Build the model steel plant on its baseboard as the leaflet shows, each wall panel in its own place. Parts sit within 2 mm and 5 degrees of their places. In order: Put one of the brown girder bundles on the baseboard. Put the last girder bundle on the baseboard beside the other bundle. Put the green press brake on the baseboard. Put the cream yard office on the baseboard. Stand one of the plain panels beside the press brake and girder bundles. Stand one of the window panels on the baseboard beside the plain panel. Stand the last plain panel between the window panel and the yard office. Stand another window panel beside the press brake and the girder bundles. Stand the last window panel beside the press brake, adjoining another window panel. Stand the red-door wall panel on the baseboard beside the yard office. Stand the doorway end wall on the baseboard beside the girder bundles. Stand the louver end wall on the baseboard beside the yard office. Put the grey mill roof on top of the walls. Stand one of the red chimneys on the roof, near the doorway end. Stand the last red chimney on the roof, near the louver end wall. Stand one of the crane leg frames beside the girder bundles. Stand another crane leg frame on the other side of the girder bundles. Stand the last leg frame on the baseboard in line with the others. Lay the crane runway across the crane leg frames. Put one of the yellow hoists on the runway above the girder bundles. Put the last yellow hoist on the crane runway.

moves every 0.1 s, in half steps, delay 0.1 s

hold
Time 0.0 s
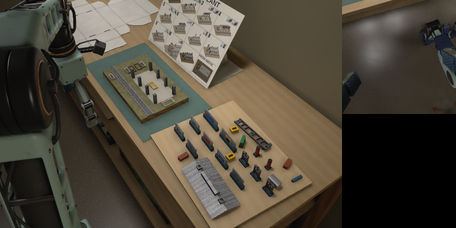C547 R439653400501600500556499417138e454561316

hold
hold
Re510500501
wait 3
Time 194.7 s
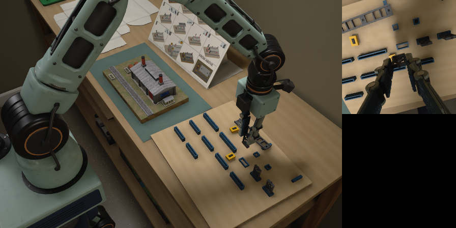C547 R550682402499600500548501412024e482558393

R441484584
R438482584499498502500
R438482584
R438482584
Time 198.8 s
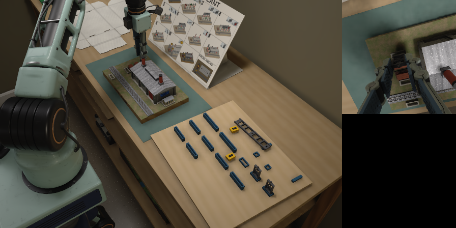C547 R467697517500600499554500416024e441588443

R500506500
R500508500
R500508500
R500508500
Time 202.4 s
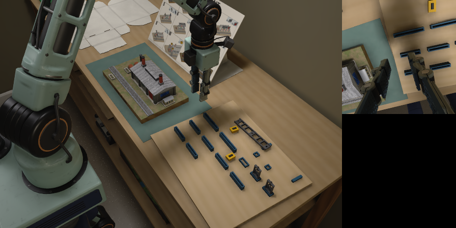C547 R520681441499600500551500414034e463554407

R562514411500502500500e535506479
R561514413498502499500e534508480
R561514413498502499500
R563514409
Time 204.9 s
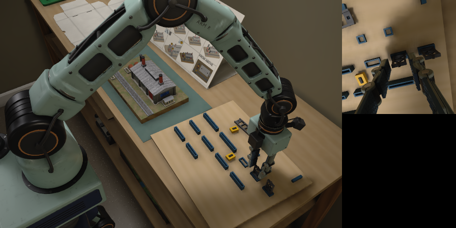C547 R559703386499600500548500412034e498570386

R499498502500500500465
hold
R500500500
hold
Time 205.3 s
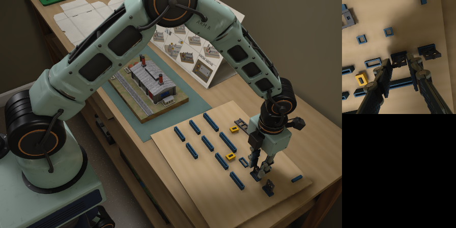C547 R559702386499600500548500412025e498570386

hold
hold
R500498500
R500486500
R500468500
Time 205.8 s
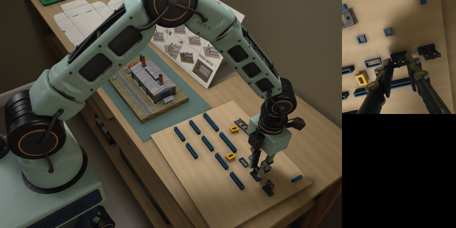C547 R559702386499600500548500412024e498570386

R500448500e476474505
R500436500
R500442500
R500456500
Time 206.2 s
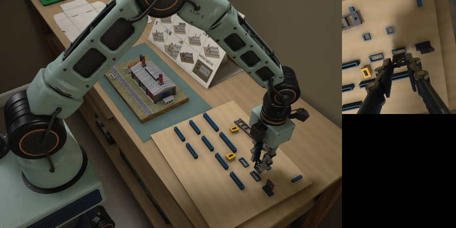C547 R559692386500600500548500412024e493565387

R500478500
hold
R500500500
hold
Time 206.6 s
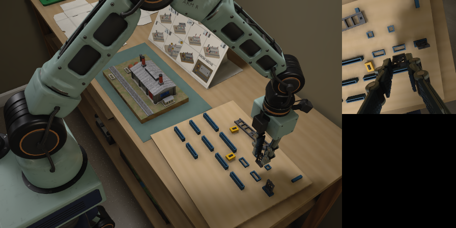C547 R559686386499600500548500412024e490562386

R499498502
R497488505
R489476512
R470476532
R453484554
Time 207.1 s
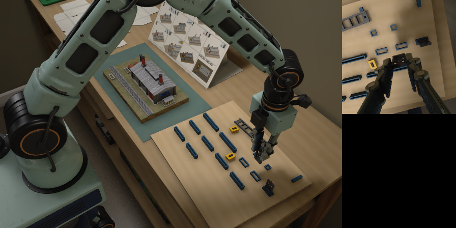C547 R557683388500600500548500412024e488560386

R441486572
R432484579
R429484579499498502500
R429484579
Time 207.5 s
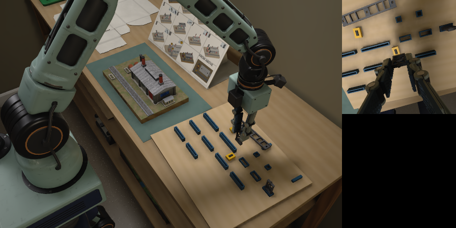C547 R544680404500600500548500412024e479554391

R430484582502498501500
R430484582502498501500
R431484580
R430484582499498502500
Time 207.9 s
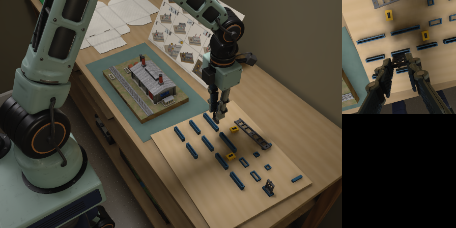C547 R528676421500600500549500413024e468550396

R429484579
R429484579502498501500
R429484579502498501500
R432484579e460498521
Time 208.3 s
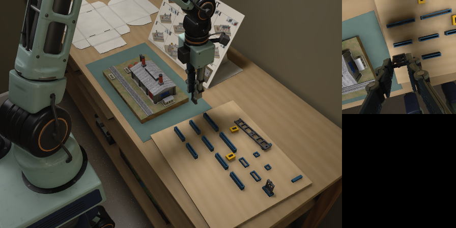C547 R513673439500600500551500414024e458547400

R431484580500498500500
R428484581
R428486581502498501500
R430490582501498503500
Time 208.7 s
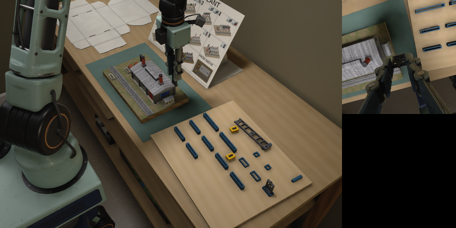C547 R497669456500600499551499414024e450547404

R430494582
R428498581502498501500
R428500581
R429500579500498500500
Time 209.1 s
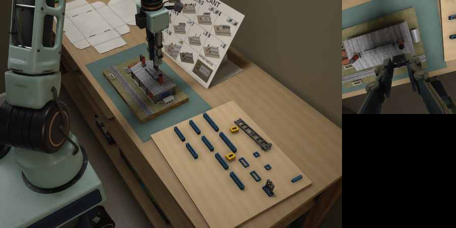C547 R482668474500600499552500415024e444550411

R431500580500498500500
R428502581
R428502581502498501500
R432502579
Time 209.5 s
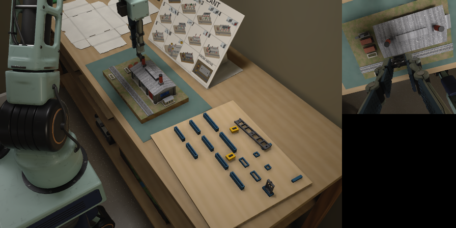C547 R466668492500600499553499415024e439556419

R437508570e470538540
R447520560
R466538540
R485554519
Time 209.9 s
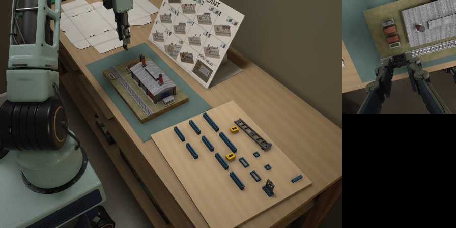C547 R454671506500600499554499416024e433565429

R494560506
R499560502
R500558500
R501556498
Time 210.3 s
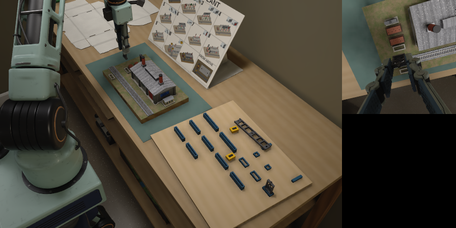C547 R453684508499600499554500416024e433571434

R501550498
R502542501
R500526500
R500512500
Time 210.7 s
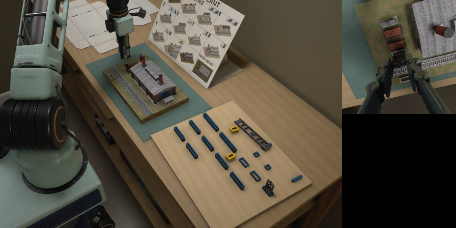C547 R453694508499600499554500416024e433576437

hold
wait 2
R500502500
R500504500
R500506500
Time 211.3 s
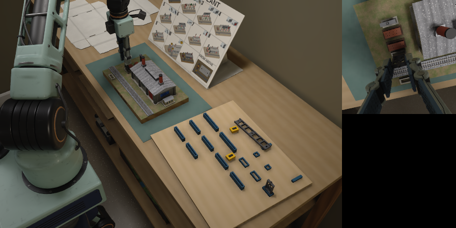C547 R453695508499600500554500416024e434576438

R500506500
R500506500
R500506500
R500506500
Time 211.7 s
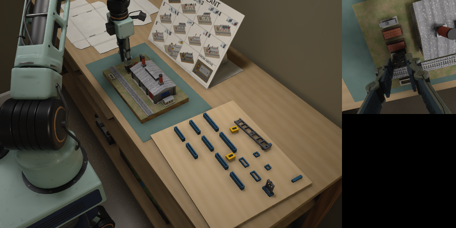C547 R453696508499600500554500416024e434577438

R500506500
R500506500
R500506500
R500508500
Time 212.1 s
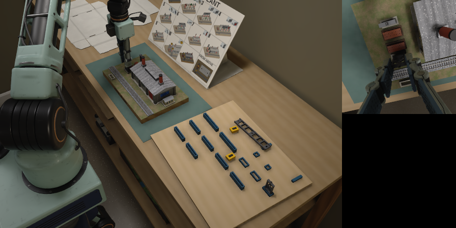C547 R453698508500600500554500416024e434578438

R500508500
hold
hold
R500502500500500500510
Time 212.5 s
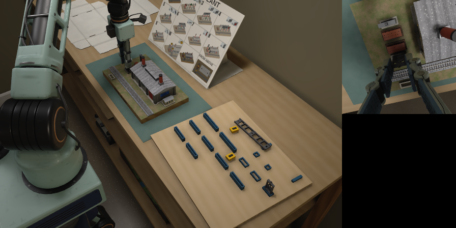C547 R453699508499600500554500416024e434579439

R500502500500500500507
hold
hold
R500490500
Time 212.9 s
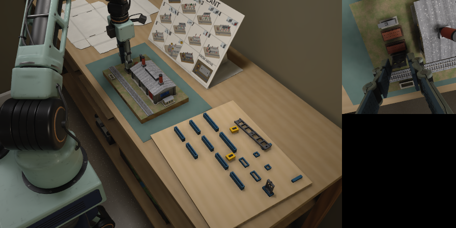C547 R453699508500600500554500416032e434579439

R500470500
R501448498
R501434498
R502430497498500499503
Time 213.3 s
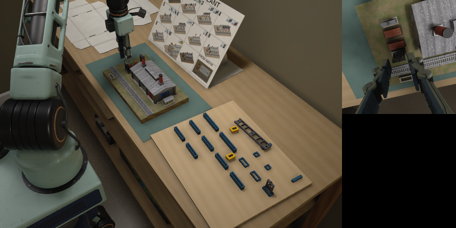C547 R453691507500600500554500416032e434575437

R507430492
R520442477
R539462456
R556482435
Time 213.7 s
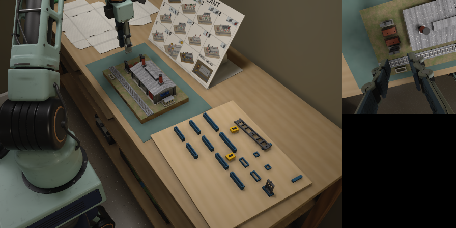C547 R456678504500600499554499416034e434567431

R564494424
R569498420
R570500418500502500500
R571500416
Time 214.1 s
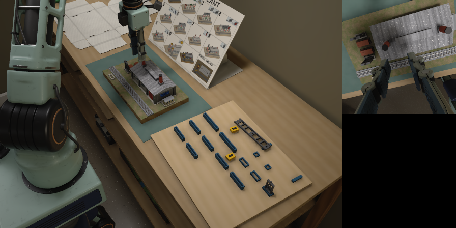C547 R470676487500600500554500416034e439558422

R571500416
R572500414
R571500416498502499500e523482467
R570502418e523486472
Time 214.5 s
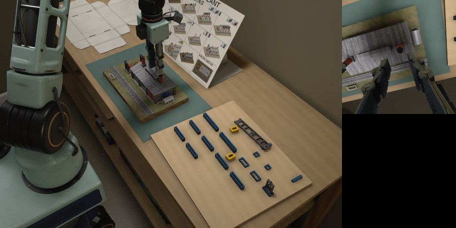C547 R485676469500600500553500415034e446552413

R571504416498502499500e529488473
R572508414e532492472
R571512416500502500500e534496476
R571512416
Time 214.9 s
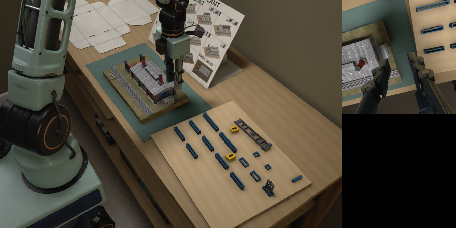C547 R501678450500600500552500415034e452549406

R570512418498502499500
R569512420498502499500
R569514420
R571514416500502500500
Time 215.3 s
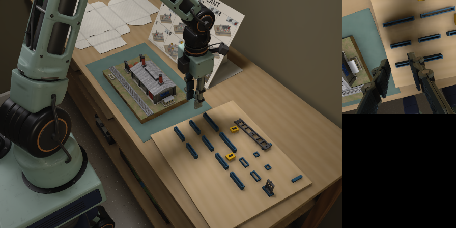C547 R516680432499600500551500414034e461549401

R570512418
R571512416498502499500
R571512416
R569514415498502499500
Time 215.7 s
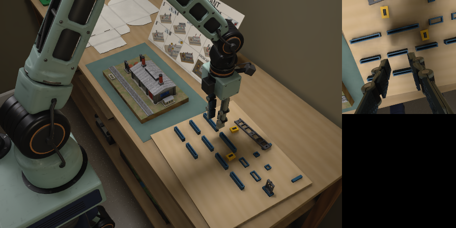C547 R531683414499600500550500413034e471551396

R571514416
R571514416500502500500
R570512418
R568512417e545528473
